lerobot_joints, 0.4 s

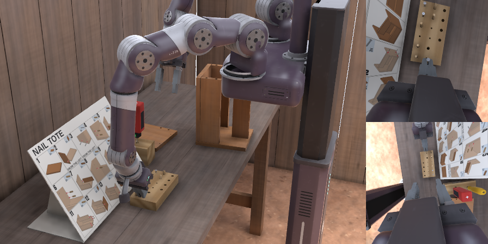R joints -43 35 6 117 -107 -20 59, 318 150 1085, -3 43 -90, 100 6 0, 46. L joints 48 82 8 84 -142 -35 4, 313 355 823, 1 -52 -86, -100 0 -1, 3. Torso joints 872. Base. Camera -287 1518 1663, 34 -84 -42, -93 -37 0
{"right_j1.pos": -42.6, "right_j2.pos": 34.7, "right_j3.pos": 5.8, "right_j4.pos": 116.8, "right_j5.pos": -106.6, "right_j6.pos": -20.2, "right_j7.pos": 59.5, "right_grip.pos": 48, "left_j1.pos": 48.3, "left_j2.pos": 82.0, "left_j3.pos": 8.4, "left_j4.pos": 84.5, "left_j5.pos": -141.9, "left_j6.pos": -35.0, "left_j7.pos": 4.4, "left_grip.pos": 3, "t1.pos": 872.1, "forward.pos": 0.0, "left.pos": 0.0, "turn_left.pos": 0.0}

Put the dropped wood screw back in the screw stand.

{"right_j1.pos": -42.6, "right_j2.pos": 34.7, "right_j3.pos": 5.8, "right_j4.pos": 116.8, "right_j5.pos": -106.6, "right_j6.pos": -20.2, "right_j7.pos": 59.5, "right_grip.pos": 48, "left_j1.pos": 47.8, "left_j2.pos": 82.6, "left_j3.pos": 8.5, "left_j4.pos": 84.0, "left_j5.pos": -141.2, "left_j6.pos": -34.7, "left_j7.pos": 4.1, "left_grip.pos": 0, "t1.pos": 872.1, "forward.pos": -0.1, "left.pos": -0.2, "turn_left.pos": 0.0}
